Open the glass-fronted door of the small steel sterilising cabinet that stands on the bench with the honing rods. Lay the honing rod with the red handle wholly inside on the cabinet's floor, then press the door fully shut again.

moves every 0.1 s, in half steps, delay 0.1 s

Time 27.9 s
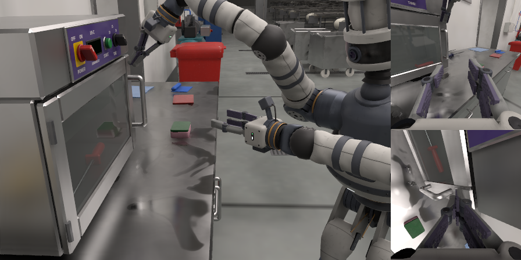C520 R461537509438578506426438527000e552523481 L521571465430502571571500570050e613569381

R568468496500502500540e537498471
R562472494500500500540e523506473
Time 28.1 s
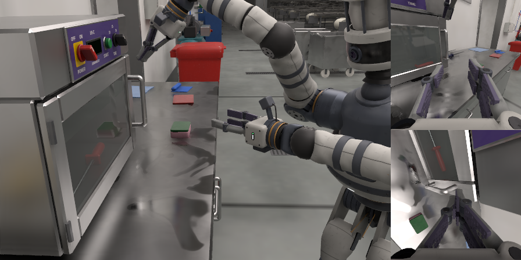C520 R468533509437577507426438527011e556523478 L521571465430502571571500570050e613569381

R549476495501500498540e511510478
R536484497501500498518e501512485
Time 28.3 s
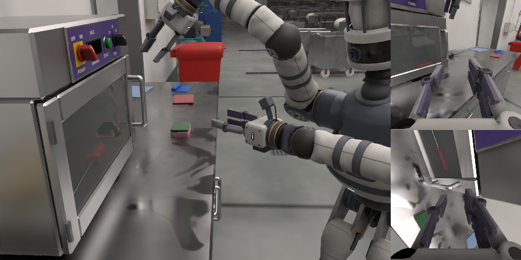C520 R474530508437577507427438527053e558524476 L521571465430502571571500570050e613569381

R520490497e498506493
hold
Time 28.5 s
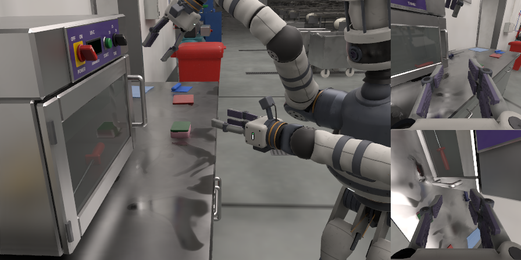C520 R476529508437577507427438527053e558524475 L521571465430502571571500570050e613569381

hold
hold
